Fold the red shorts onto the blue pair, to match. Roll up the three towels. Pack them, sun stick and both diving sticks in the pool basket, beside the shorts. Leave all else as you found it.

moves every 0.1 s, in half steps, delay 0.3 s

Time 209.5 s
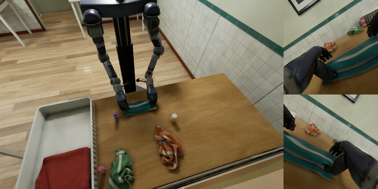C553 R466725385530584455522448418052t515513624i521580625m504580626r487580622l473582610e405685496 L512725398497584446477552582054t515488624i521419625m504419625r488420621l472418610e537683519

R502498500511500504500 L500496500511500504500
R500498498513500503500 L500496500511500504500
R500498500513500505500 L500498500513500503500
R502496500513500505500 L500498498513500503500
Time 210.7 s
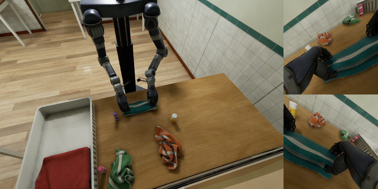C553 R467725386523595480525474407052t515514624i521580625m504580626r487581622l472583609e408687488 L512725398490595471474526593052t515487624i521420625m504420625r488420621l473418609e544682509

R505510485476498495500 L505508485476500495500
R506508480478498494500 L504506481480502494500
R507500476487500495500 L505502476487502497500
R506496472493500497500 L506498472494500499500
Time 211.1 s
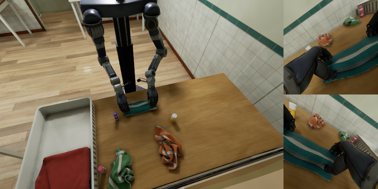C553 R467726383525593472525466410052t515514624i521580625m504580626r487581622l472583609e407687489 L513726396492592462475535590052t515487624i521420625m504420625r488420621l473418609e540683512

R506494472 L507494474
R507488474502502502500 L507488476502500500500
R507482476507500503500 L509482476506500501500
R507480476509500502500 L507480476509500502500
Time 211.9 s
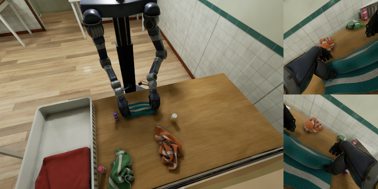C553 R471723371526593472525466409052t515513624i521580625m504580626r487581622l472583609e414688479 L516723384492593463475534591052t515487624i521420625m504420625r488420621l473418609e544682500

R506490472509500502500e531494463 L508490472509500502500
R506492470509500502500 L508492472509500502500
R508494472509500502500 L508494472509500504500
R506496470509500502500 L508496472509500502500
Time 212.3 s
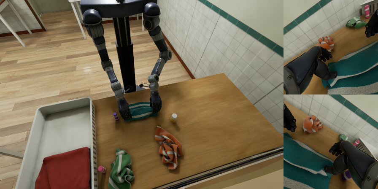C553 R472721365523595480526474407052t515513624i521580625m504580626r487581622l472583609e420687470 L518721377490595471475526593052t515487624i521420625m504420625r488420621l473418609e550676489

R508498472509500502500 L508498472506500501500
R508500472507500503500 L506500472507498503500
R506502472505500503500 L506502472507498503500
R506504472506500501500 L508504472506500501500e503472458
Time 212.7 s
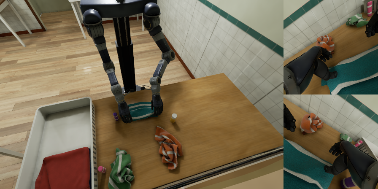C553 R474720358522597487527481406052t515513624i521580625m504580626r487581622l472583609e426685462 L520720371488597477475519595052t515487624i521420625m504420625r488420621l473418609e553671479

R507506476506500501500 L507506474504500501500e502474463
R503504485 L503502485502500502500
hold
hold
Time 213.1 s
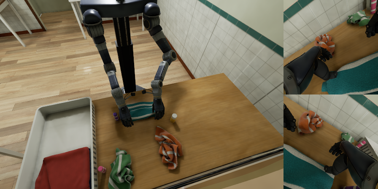C553 R476721352521598492527486405052t515513624i521580625m504580626r487581622l472583609e429682454 L521722364487597482474514595052t515487624i521420625m504420625r488420621l473418609e554666471

hold
R500498502 L500500502
hold
R497498513t500506500i500495500m500494499r500495500l500495500 L496498511t500495500i500505500m500505500r500505500l500504500
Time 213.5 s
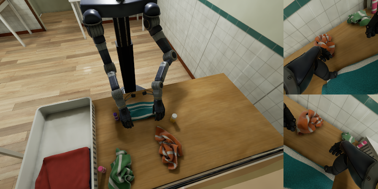C553 R476722351520598492527486405052t515513624i521580625m504580626r487581622l472583609e430681453 L521721364487597482474514595052t515487624i521420625m504420625r488420621l473418609e554665470

R491494533504502501500 L490494531504500499500
R488494548507502503500i500495500m500495500r500495500l500495500 L487494546506500501500t500495500i500505500m500505500r500505500l500504500
R486494550t500504500i500496500m500496500r500495500l500495500 L488496548504500501500t500496500i500504500m500504500r500505500l500504500
R486496548504500501500i500496500 L487498546504500501500t500497500i500504500m500504500l500504500
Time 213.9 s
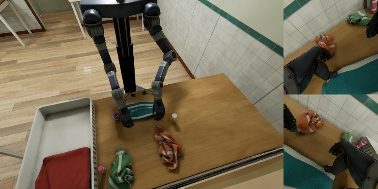C553 R475721354520598493526488404043t515518624i521577625m504575625r487577622l472579609e429682456 L521721367487598484474513596044t515483624i521424625m504423625r488423621l473421609e554666472

R488498548507500503500t500503500i500497500r500497500 L487498544506502501500t499497500l500504500
R488500548507500503500t500504500i500498500m500499500 L489500543506502501500t500495500i500502500m500501500r500504500l500506500e507506523
R486502548506500501500t500501500 L489502543506500501500t500498500m500501500r500500501l500501500e505508523
R486502548506500501500t500504500i500498500m500498500 L489502543504500501500t500496499i500502500m500502500r500505500l500505500e501510524
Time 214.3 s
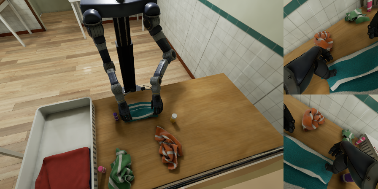C553 R472720365518598496526491404035t515521624i521572625m504572625r487572622l472574609e425685463 L518721377486598487474509596036t515479624i521429625m504428625r488428621l473425609e555670479

R486504548t500499500i500500501m500500501 L487504544505500503500t500501500i500499500m500501500r500498500l500498500
R488506548504500501500 L489506541506500501500i500499500
R488508548506500501500i500501500m500501500 L489508541506500501500m500499500r500497500
R487510546506500501500 L489510541504500501500
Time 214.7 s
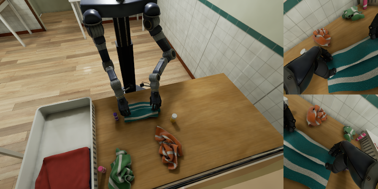C553 R469721376518598500526495404031t515524624i521570625m504570625r487572622l472574609e420687471 L516721386484598491474505596030t515475624i521430625m504430625r488431622l472430609e555672486

R485510546504500501500 L486510540504500501500
R490508537 L490508531504500501500
R496504519 L495504515
hold
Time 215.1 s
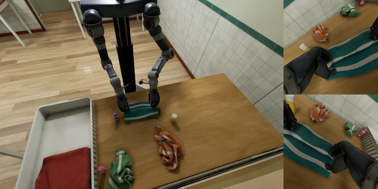C553 R467723386517599504526499403034t515522624i521571625m504571625r487572622l472574609e415688478 L513724395484599494474501596033t515477624i521429625m504429625r488428622l472427609e553676493

hold
hold
R498498500502500500500
hold
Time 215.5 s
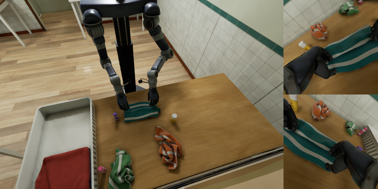C553 R466724388517599504526499403034t515522624i521571625m504571625r487572622l472574609e414688480 L513724397484599495474500596033t515477624i521429625m504429625r488428622l472427609e553676494

L501498504
L501498504
hold
hold
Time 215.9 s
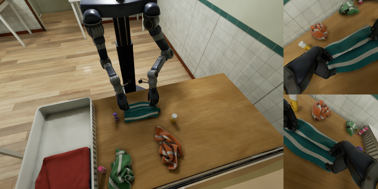C553 R466724388517598505526500403034t515522624i521571625m504571625r487572622l472574609e414688479 L513724397484599495474500596033t515477624i521429625m504429625r488428622l472427609e553676494

R506508507 L502510508
R513516512498498500500 L505518513
R513518512 L505520513e501502512
R508514508 L504516509
R505514503 L504512501
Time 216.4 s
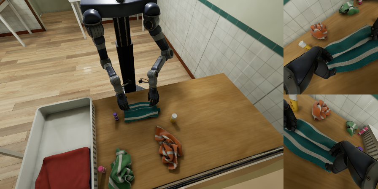C553 R467725389517598505526500403034t515522624i521571625m504571625r487572622l472574609e414688480 L513726398483599496474500596033t515477624i521429625m504429625r488428622l472427609e552677496

R502512500 L502510498
R502510498 L504508489
R501508496 L504504481
L503500487
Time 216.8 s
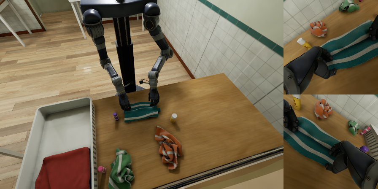C553 R469729390516599504527500404034t515522624i521571625m504571625r487572622l472574609e414688480 L514729399483599495474500596033t515477624i521429625m504429625r488428622l472427609e552677497

hold
hold
Lm500500501
R498500500
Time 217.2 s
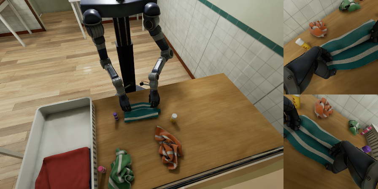C553 R469730389516599504527500404034t515522624i521571625m504571625r487571622l472574609e414688480 L515730396483599496474500596033t515477624i521429625m504429625r488429622l472427609e553676495

hold
L498500500
R498504502 L498502500
R500506502 L498504500
R500506502 L498504502m499499500
R500506502r500501500 L498504502
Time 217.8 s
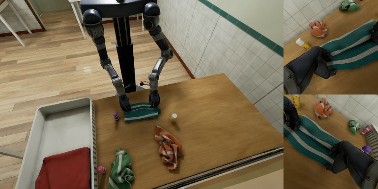C553 R469731389517599504527499404034t515522624i521571625m504571625r487571622l472574609e414688480 L515730396484599495474500596033t515477624i521429625m504430626r488429622l472427609e553676495

hold
L498504500m500499500
hold
R498506502m501501501 L498504502
Rt500501501 Lm500498501
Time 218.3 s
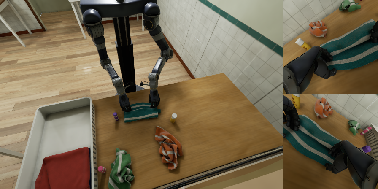C553 R469731389516599503527499404034t515522624i521571625m504570625r488571621l472574609e414688480 L515731396484599495474501596033t515477624i521429625m504429625r488429621l472427609e552677495

Rm500502502r500502501 Lr499499500
R501506504t500505500i500495500m500496501r500496500l500495500 Lt500496500i500504500m500504501r500504500l500505500
Rt500507500
Ri500495500m500495500r500495500l500495500 L498506502t500496500i500504500m500505500r500505500l500505500
R499508504t500506500i500495500m500495500r500496500l500495500 Lt500496500i500504500m500505500r500505500l500505500
Rt500505500i500495500m500495500r500496500l500495500 Li500504500m500505500r500505500l500505500
Rt500506499i500495500m500495500r500495500l500494500 Lt500496500i500504500m500504500r500505500l500506500
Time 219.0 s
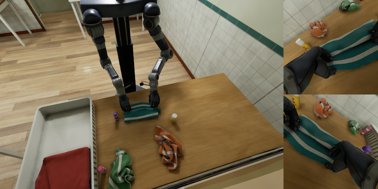C553 R470731389517599503526499404025t515527625i521567625m504567625r488568621l472570609e414688480 L515731396484599495474501596027t515474624i521432625m504432625r488432621l472431609e552677495

Rt500506499i500494500m500496500r500496500l500494500 Lt499496500i500504500m500504500r500505500l500506500
Rt500506500i500494500m500496501r500496500l501494500 L498506502t499496500i500504500m500504500r500505500l500506500
Ri500494500m500496501r500496500l501494500 Lt500496500i500504500m500504501r500505500l500506500
Rt499505500i500493500m500496501r500496500l500494500 Lt500495500i500505500m500504501r500505500l500506500
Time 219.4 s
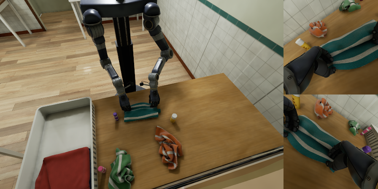C553 R470731389517599503527499404014t515533625i521561626m504562625r488562621l472563609e414688480 L515731396484599495474501596018t516470624i521437625m504438625r488437621l472438610e552677495

Rt499506499i500493499m499495500r500496500l500494500 Lt500495500i500505500m500504500r500505500l500506500
Rt499507499i500492499m499495500r500496500l500494500 Lt500495500i500505500m500505500r500505500l501506500
Rt499506499i500496499m500495500r500496500l500495500 Lt500495500i500505500m500505500r500505500l501505500
Ri499496499m500499500r500494500 Lt500494500i500505500m500505500r500505500
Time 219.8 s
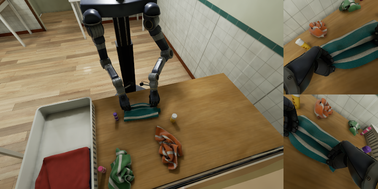C553 R470731389517599503527499404005t516536625i521555627m504557625r488558621l472555610e414688479 L515731396484599495474501596008t515466625i521442625m504442625r488443622l472445610e552677494

Rt501518494i498489496m501496498r500492500 Li500506499m500505500r500505500
Rt502529488i498483493m501493496 Lt500498499i500507498m500506500r500505500
Rt504536482i498479490m501490495 L499508504t500496498m500502499
Ri498479491 L499506504t501482495i499509497m500504498
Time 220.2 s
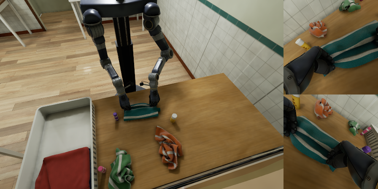C553 R470730389517599503527499404003t516536626i521554627m504554626r488552622l472549610e414688479 L515731396484599495474501596003t515464626i521446626m504447626r487449622l473451610e552677494

Rt503535483 Lt502470489i498514494m501506496
Lt504463483i498519491m501508495
Lt504464483m501509495
R497508505
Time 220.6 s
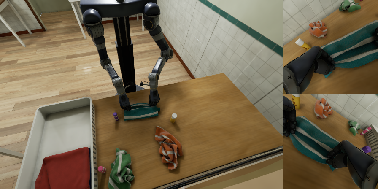C553 R470731389517598503527499404001t517538625i522554627m505554625r488547622l472549610e414688479 L515730396483598495474501596000t515463626i521448626m504449626r487452622l473451610e552677494

hold
hold
R497510505 L500506502
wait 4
L500504502
hold
L500506502
hold
hold
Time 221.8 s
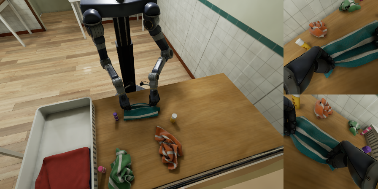C553 R470731389517598503527499404001t517538625i523554627m505554625r488547622l472549610e414688479 L515730396483598495474500596000t515462625i521447626m504449625r487453622l473451610e552677494

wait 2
R495494505498500500500 L501490506496500499500
R493478504494500499500 L502476510491500496500
R495468503491500498500 L501468512489500496500
R497462503489500496500 L499464513487500497500
R497462503489500496500 L500462510487500497500
R498464502487500497500 L498464509489500496500
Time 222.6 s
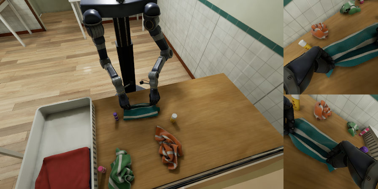C553 R469727389518598499526495404000t517539625i523554627m505553625r488547621l472549610e413688481 L515726397485598490474506596000t515461625i521447626m504449625r487453622l473451610e552678499

R500466500487498497500 L498466509489500496500e500500518
R498466500489498496500 L498466511487500497500e500500520
R498464502487500497500 L496464511487500497500e498502521
R498468502487500497500 L496466511489500496500e498502517
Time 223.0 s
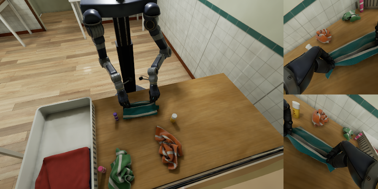C553 R469719389520597490527485405000t517539625i523555627m505553625r488547621l472549610e410688484 L515718399488597480474516595000t515461625i521447626m504449625r487453622l473451610e550679504

R498480502 L497480507e500500508
L498494502
L498500500500500500500
L500500502
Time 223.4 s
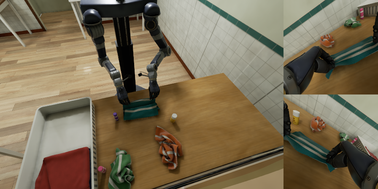C553 R469712389523596483526477406000t517539625i523555627m505553625r488547621l472549610e409688486 L515712400490596473474524594000t515461625i521447626m504449625r487453622l473451610e550679508

hold
hold
hold
hold
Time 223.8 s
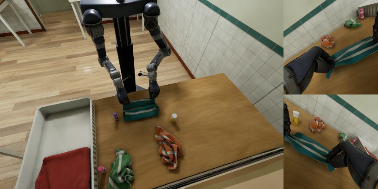C553 R469712388523596483526477406000t517539625i523555627m505553625r488547621l472549610e409688486 L515712400490596473474524594000t515461625i521447626m504449625r487453622l473451610e550679508

R498500502
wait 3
R497474505496502499500 L497474507496500499500
R495448507491502498500 L496448509491500498500
R496438509489500498500 L496438511491500498500
R498438511491500498500 L499440513491500498500
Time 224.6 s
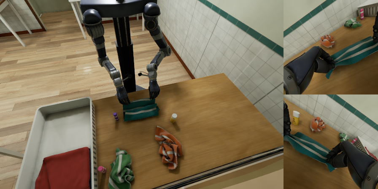C553 R469712388523596483526477406000t517539625i523555627m505553625r488547621l472549610e408687486 L515711400490596473474524594000t515461625i521447626m504449625r487453622l473451610e550679509

R498438511491500498500 L499442513491500498500
R496440511491500498500 L496442511491500498500
R496440511491500498500 L497440513491500498500
R496440511491500498500 L495440513491500498500
